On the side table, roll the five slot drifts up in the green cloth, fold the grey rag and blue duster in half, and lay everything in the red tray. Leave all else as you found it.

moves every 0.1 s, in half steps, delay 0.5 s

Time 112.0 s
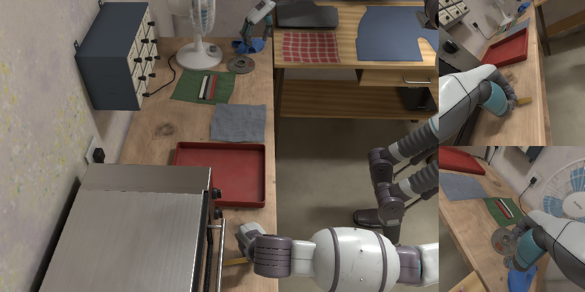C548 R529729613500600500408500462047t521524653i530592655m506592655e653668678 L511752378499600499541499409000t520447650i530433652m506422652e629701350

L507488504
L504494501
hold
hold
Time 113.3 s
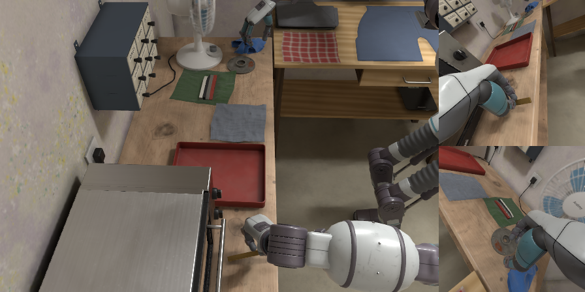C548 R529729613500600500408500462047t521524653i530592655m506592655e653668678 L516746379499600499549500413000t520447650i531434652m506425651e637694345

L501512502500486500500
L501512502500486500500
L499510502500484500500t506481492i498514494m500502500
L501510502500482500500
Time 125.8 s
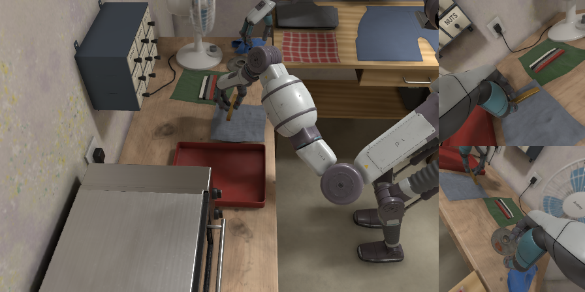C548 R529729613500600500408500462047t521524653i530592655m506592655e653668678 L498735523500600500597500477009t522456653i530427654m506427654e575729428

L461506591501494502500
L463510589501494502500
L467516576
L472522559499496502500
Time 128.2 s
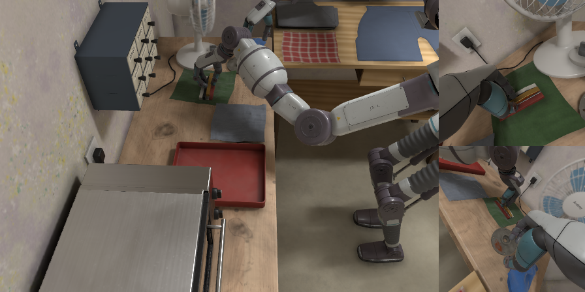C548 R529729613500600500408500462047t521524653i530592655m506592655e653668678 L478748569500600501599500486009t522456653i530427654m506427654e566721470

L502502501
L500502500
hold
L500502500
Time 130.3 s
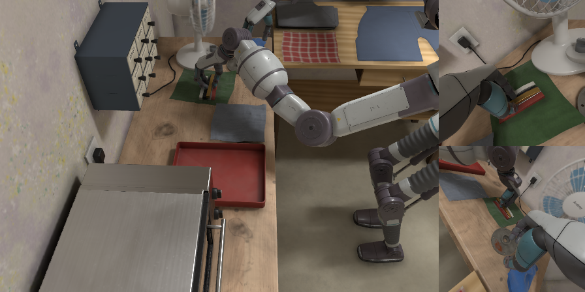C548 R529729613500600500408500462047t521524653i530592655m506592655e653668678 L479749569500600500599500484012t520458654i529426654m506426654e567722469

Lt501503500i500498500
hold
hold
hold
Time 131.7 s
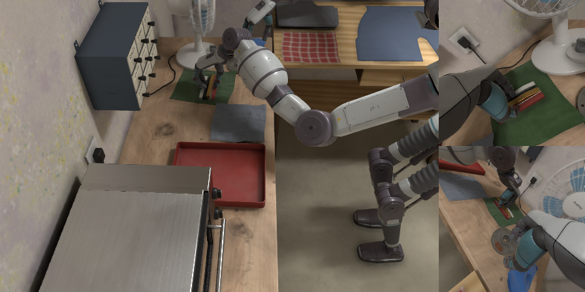C548 R529729613500600500408500462047t521524653i530592655m506592655e653668678 L479749569500600500599500484026t521465653i529419654m505420654e567722469

R467514468500504500500t500504499i500497499m500498499 L511476489500506500500
R466516464500504500500t500500501i500499500m500499500 L515482483500510500500
R466516464t500500501m500499500 L518490478500512500500
R466516464502504501500t500506499i500496499m500497499 L521496475500514500500
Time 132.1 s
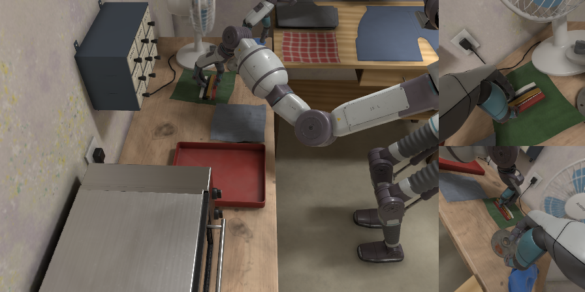C548 R526730609500600500407500463036t521529653i530586655m506586655e649671677 L479746569500600500599500483029t521467653i529417654m505418654e566721469

R469516462t500502500i500500501m499500500 L521498475501514498500
R469516462499504502500i500501500m500501500 L521502475499512498500
R468518464 L521504475499512498500
R468520464500504500500t500499500 L521504475500514500500
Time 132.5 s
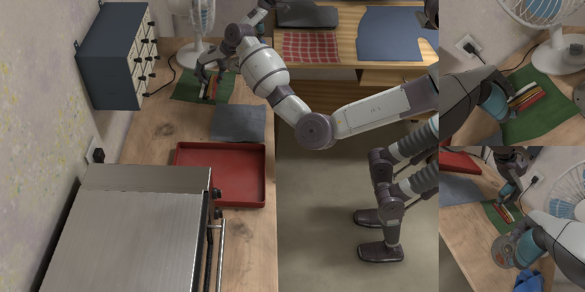C548 R519734602500600500406500465034t521530654i530584654m506584655e640676673 L482742565499600500597501477029t521467653i529417654m505418654e566722464

R471518463e458516478 L519504474500514500500
R471518463502502501500 L519506474501512498500
R470520465501502502500 L519510476501512498500
R472526465500504500500 L517520482501510498500e509508467
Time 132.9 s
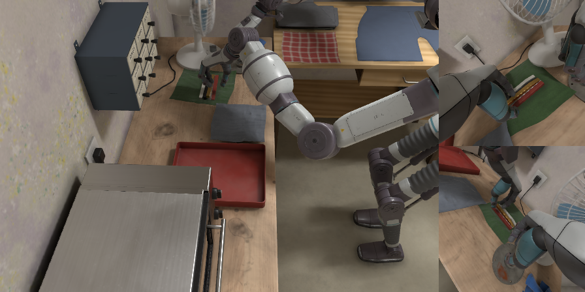C548 R512737595500600500405500468031t521532653i530584654m506584654e631682669 L487742560500600499595500467029t521467653i529417654m505418654e568725456

R475530470 L514524485501506498500
R482532481 L507524489501504498500
R491532489 L505522495
R495526495 L505518497498502499500
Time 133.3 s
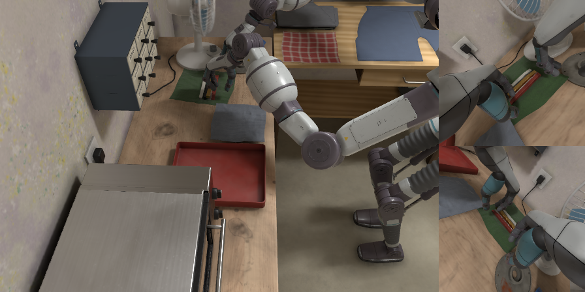C548 R505741587500600500405500470032t521532653i530584654m506584654e622686664 L491743555500600500591500459029t521467653i529417654m505418654e570727448

R499520496 L503514497498502499500
R499510498 L501506498
hold
hold
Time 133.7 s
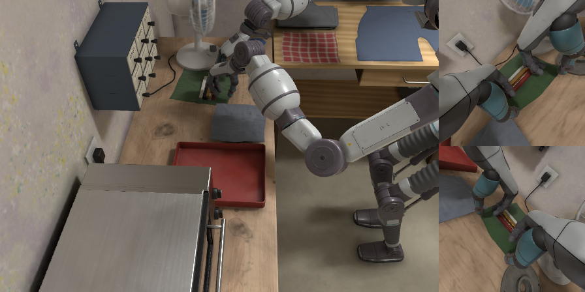C548 R502747583501600500404501471032t521532653i530584654m506584654e618689661 L493748552500600500589500455029t521467653i529417654m505418654e571729445

hold
hold
R502506501501500498500 L502506499
R502512501 L504512499501500498500
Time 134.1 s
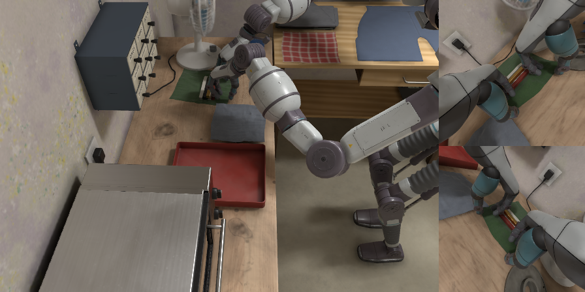C548 R501750582501600500404501471032t521532653i530584654m506584654e617691660 L493750552500600499589499454029t521467653i529417654m505418654e572730444

R501514498 L504514499
R500512500 L502512501
R500508500 L500510500
Ri500501501 L500508500
L500508500
hold
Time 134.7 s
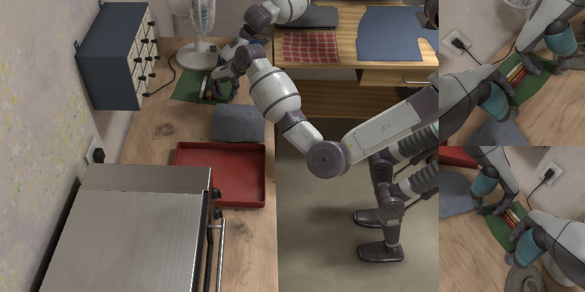C548 R501752582501600500404502471032t521532653i530584654m506584654e617692660 L494752552501600499589499454029t521467653i529417654m505418654e573731444

Li501500501
hold
hold
L500510500
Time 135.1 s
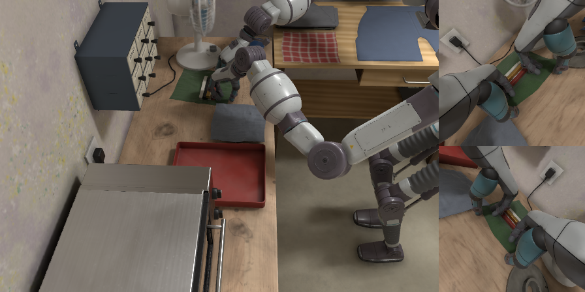C548 R501752582501600500404501471032t521532653i530584654m506584654e617692660 L494753552501600500589499454029t521467653i529417654m505418654e573731444

hold
Ri500502501
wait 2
Rt500504500i500497500m500497500 Lt500496500i500504500m500503500
R499506502t500505500i500494500m500496500 L502508501t500495500i500505500m500504500
Rt500505500m500496500 Lt500495500i500506500m500504500
Rt500504500i500493499m500496500 Lt500495500i500507500m500504501
Rt500504500i500492499m500496500 Lt500496500i500507499m500504500
Rt500504500m500496500 Lt500496500i500508499m500505500
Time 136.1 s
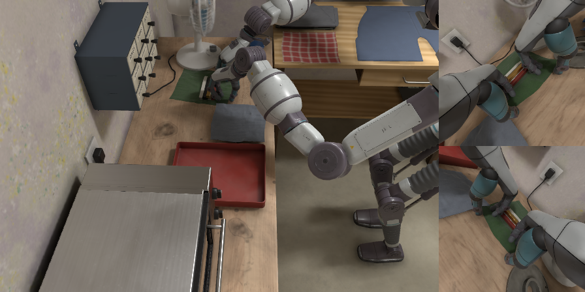C548 R501752582501600500404500471031t521532653i529583655m506584654e617692660 L494753552500600500589500455029t521467653i530418655m505418654e573731443

Rt500504500i500494500m500495500 L501508498t500495500i500508499m500506500
Rt500504500i500493499m500495500 Lm500505500
Rt500504500i500493499m500495500 Lt500495500i500507499m500505500
Rt500504500i500492499m500495500 Lt500495500i499507499m500506500
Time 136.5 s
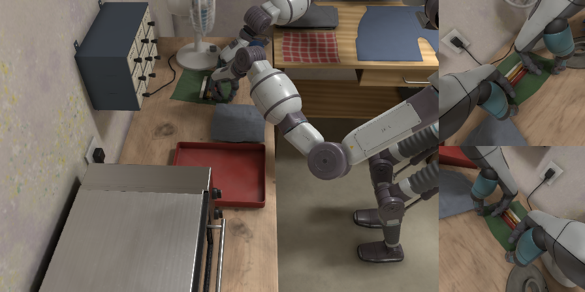C548 R501752582501600500404501471022t521537653i530580655m506580654e617692660 L494752552500600500589500455019t521461653i530422655m505422654e573731444

Rt500504500m500495500 Lt500495500i499507500m500505500
R501508502t500504500i500497499m500495500 Lt500495500i499502500m500506500
Rt500504500m500495500 Lt500495500i500501499m500506500
Rt500505500m500495500 Lt500494500
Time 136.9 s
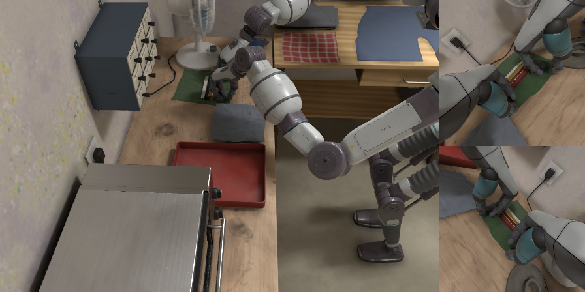C548 R501752582501600500404501471010t522543653i530574655m506573654e617692660 L494753552501600500589499454006t522455653i530429655m505430655e573731444

Rt500505500m500495500 Lt500496499i500508498m500501499
Rt499505500m500496500 Lt501490496i499513497m501502498
Rm500499500 Lt501483493i499518495m501505497
Rt500508497i500493498m500498498 Lt502479491i499519492m501507496
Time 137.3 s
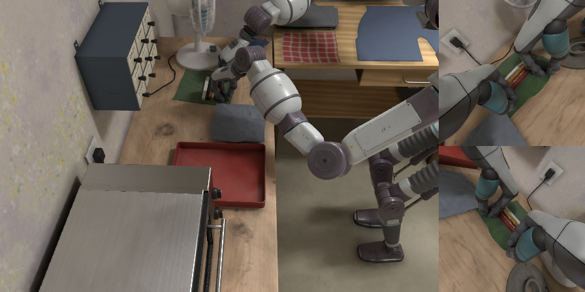C548 R501752582501600500404501471001t522547653i530571655m506567654e617692659 L494752552501600500589499454000t522450654i530432656m505436655e573731444

Rt502516494i499487496m500495497
Rt502520491i499484494m500492496 Li498518493
Li497517493
hold
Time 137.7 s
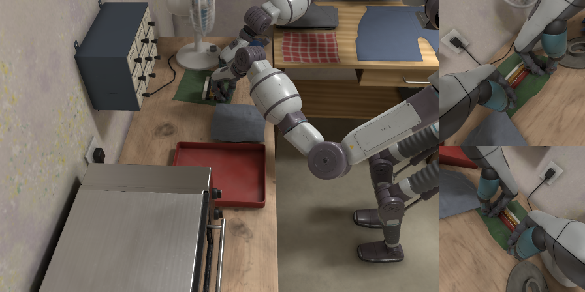C548 R501752582501600500404501471000t522552654i530572655m506562655e617692659 L494752552501600500589499454000t522447654i530433656m506438654e573731444

Rm501496498
Li499517493
hold
R499508502
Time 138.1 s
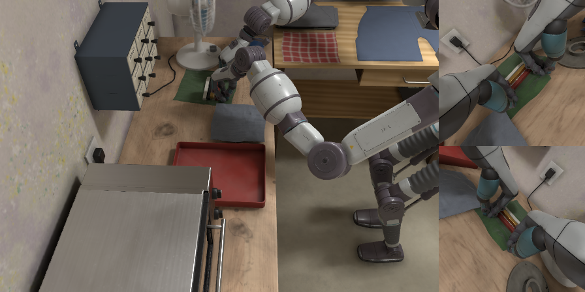C548 R501752582501600500404501471000t521557652i530569654m506560653e617692659 L494753552501600500589499454000t521446653i532435655m506440654e573731444

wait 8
R501506502
hold
R499508502
hold
hold
hold
hold
hold
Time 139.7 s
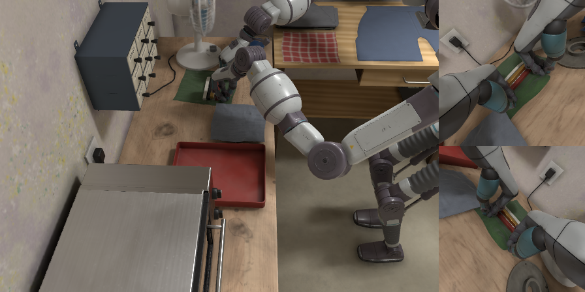C548 R501752582501600500404501471000t521557651i530569654m506559653e617692659 L494753552501600500589499454000t520447653i529435655m506440653e573731444

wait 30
R499502502 L499502498499500502500t503480492
R499498502502500499500 L501498496501500504500t502489495i500509496m500499499
R498496501 L503494497501498504500t501505499i501495499m500488501
R496492499 L507492498501500504500t501517501i501486500m500482501
R496490501 L506492500501500504500t501518501i500486501m500484502
R496490501 L506496500501500502500i500489500m500490500
R496492501 L504498499501500502500t500505500m500496500
R496492499 L502500499501500502500
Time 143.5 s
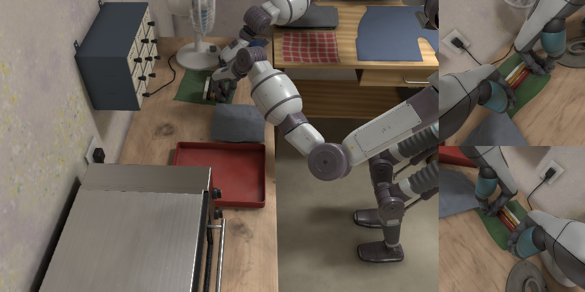C548 R501752582501600501404502471000t521557651i530569654m506559653e617692659 L494752551499600501589501455000t521447652i530434655m506437653e574732442

R496492499
R494490498
R494490500
R496492501
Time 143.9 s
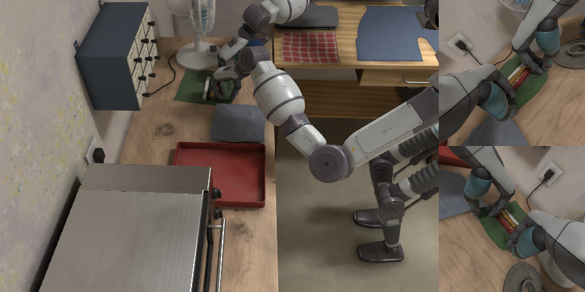C548 R500750582501600501404502471000t521557651i530569654m506559653e616692659 L496751551496600501589504455024t522464653i530420655m506420654e575733441

hold
R498498499
hold
hold
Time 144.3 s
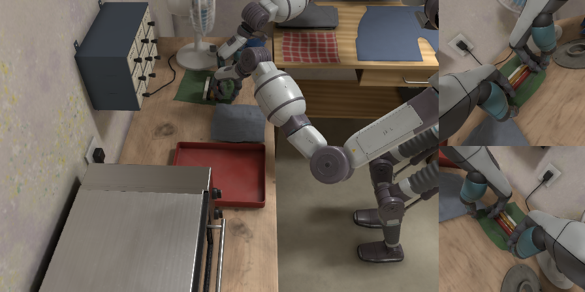C548 R499748582502600501404502471000t521557651i530569654m506559653e615691659 L496751551496600502589505455025t521465653i530419655m506420654e575733441

Lt500498500i500502500m500501500
L498506501500498500500t500496499i500503499
L496512501t500499500i500501500
L498514501t500496499i500502499m500501499
L498514501t501491498i500506499m500503499
L500512500t501486497i500509498m500504499
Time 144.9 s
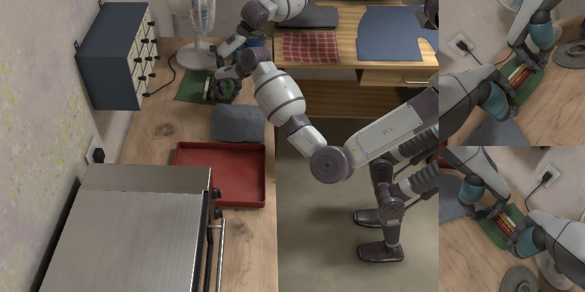C548 R498747582502600501404502471000t521557651i530569654m506559653e615691659 L496751551496600502589505455024t521464653i530420655m506420654e575733441

hold
L498508499500498500500t499508502i500494501m500498501
Lt499514503i500492502
Lt499517504
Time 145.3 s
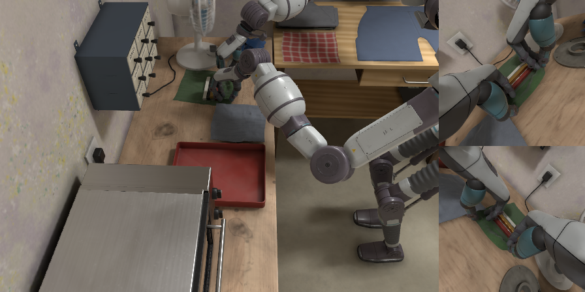C548 R498747582501600501404502471000t521557651i530569654m506559653e615691659 L495753552496600502589505456018t521460652i530423654m506422654e575733442

R500500500 Lt499516504
Lt499514503
Lt499513502
hold
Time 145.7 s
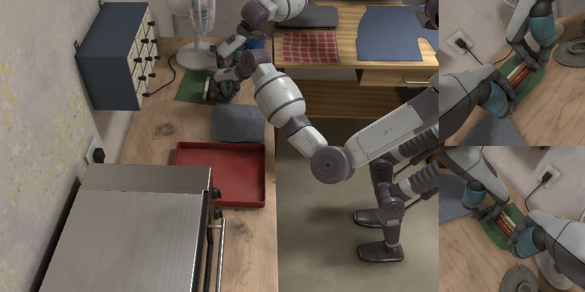C548 R498747582501600501404502471000t521557651i530569654m506559653e615691659 L495753552496600502590505456012t522455651i530423654m506423654e575734442

Lt499511501
hold
Lt500504501i500501500m500501500
L502510501500502500500t500497500i500504500m500505500
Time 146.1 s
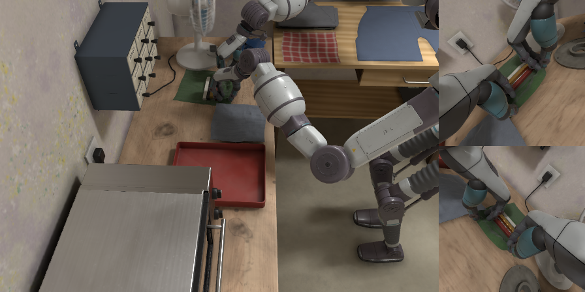C548 R499747582501600501404502471000t521557651i530569654m506559653e615691659 L495752552496600502590505456020t522462653i530422654m506422654e575733442

L500508500499502498500t500496500i500505500
L498506499t500495500i500505500m500505500
Lt500495500i500505500m500505500
L498506499500500500500t500494500i500505500m500505500
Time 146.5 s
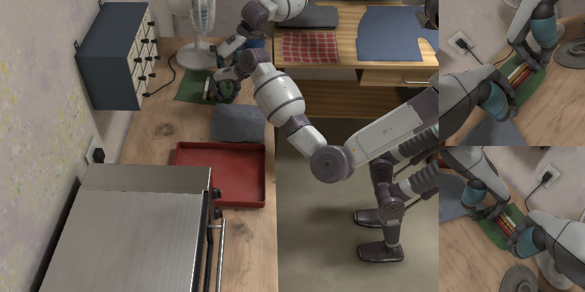C548 R499747582501600501404502471000t521557651i530569654m506559653e615691659 L495752552496600502590505456023t521465653i530422654m506422654e575733442

Lt500494500i500505500m500505500
Lt500493500i500505500m500505500
Lt500492499i500505500m500505500
Lt500492499i500506500m500505500
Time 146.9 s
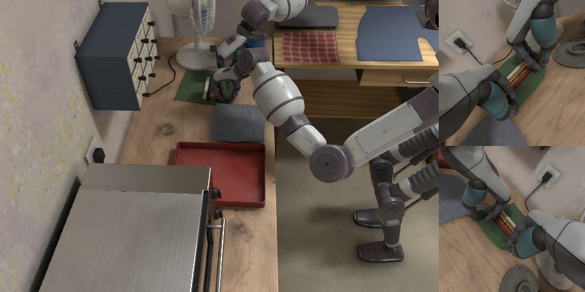C548 R499747582501600501404502471000t521557651i530569654m506559653e615691659 L495752552497600501590503456014t521462654i530428655m506428654e575733442

Lt500492499i500506499m500505500
hold
Lt500494500
Lt500493500
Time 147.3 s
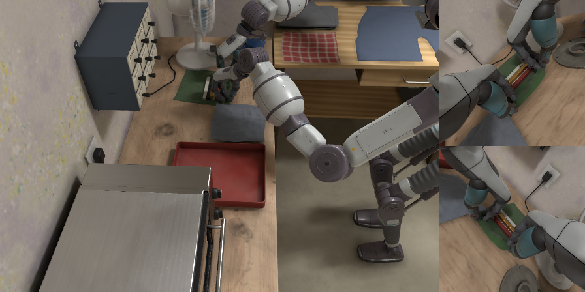C548 R499747582501600501404502471000t521557651i530569654m506559653e615691659 L495752551498600501590503456003t521457654i530434655m506434655e575733442

Lt500492499
Lt501489496i499506498m500503498
L498506499t502482493i499512496m500505497
Lt503475490i499517493m501508496
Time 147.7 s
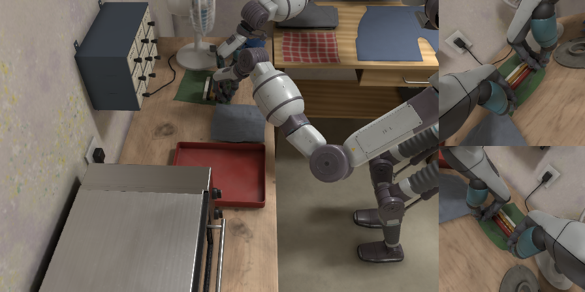C548 R499747582501600501404502471000t521557651i530569654m506559653e615691659 L495752552498600501590503456000t521453654i530437655m506439655e575733442

Lt503476491m501507497
Lt503477491
hold
hold
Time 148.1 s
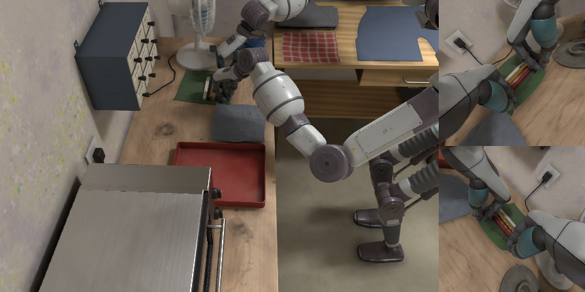C548 R499747582501600501404502471000t521557651i530569654m506559653e615691659 L495752551498600501590503456000t521450654i530437655m506440654e575733442

R502502501 L500502500
R504504499499500502500 L500498500
R508504500 L502494501499498498500
R511504499498500501500 L504490501
R515504500498500501500 L510490501
R519504499 L515494498
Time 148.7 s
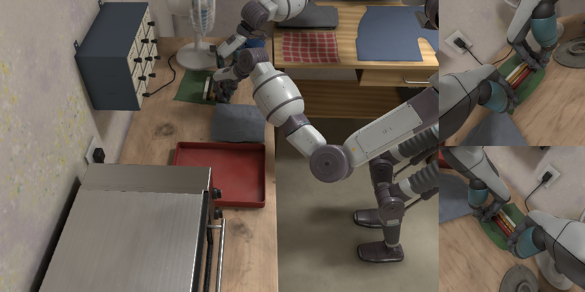C548 R499747582501600501404502471000t521557651i530569654m506559653e615691659 L495753551498600501590503456000t521448653i533439655m506442654e575733442

R519502499 L517496498
R519500499 L519498499t500501500i497497500m500494501
R519500499 L519500499
R519502499 L519500499
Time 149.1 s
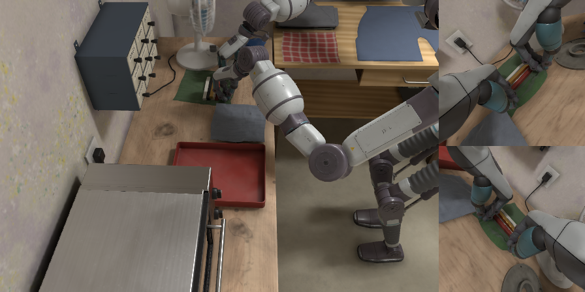C548 R501748582500600500404500471000t521557651i530569654m506559653e617691660 L496751551499600501590502456000t521448653i533439655m506442654e574733443

R519502499t502512495i499489496m500500499 L519500499t501496499i499503499m500499500
R519502499 L519500499t501496499i499503499
R515500498i499488496 L517500498t501497499i499502499
R511502499t502513495 L513500499
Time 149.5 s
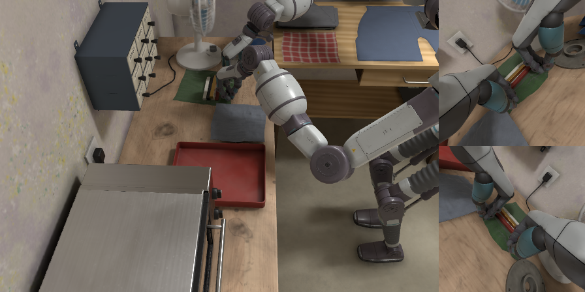C548 R504748582500600500404500471000t521557651i530569654m506559653e619691661 L499750551498600501590502456000t521449653i532436655m506439654e575733442

Rt501505497i500493497m500501500 L506500500i500502499
Rt500497500i501498499m500504501
Rt500496500i501499499
Rt499497500i500499500m499504502
